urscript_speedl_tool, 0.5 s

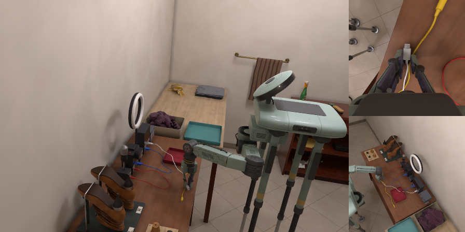R 162 1099 1433, 1 100 -8, -97 -1 -24, 16. Base. Camera 1921, 3 42 91, 100 -8 0

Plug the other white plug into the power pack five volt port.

speedl(in_tool([-0.002, 0.001, -0.047, -0.01, 0.02, 0.02]), a=5)
rq_move(255)
set_base([0.000, 0.000, 0.000])
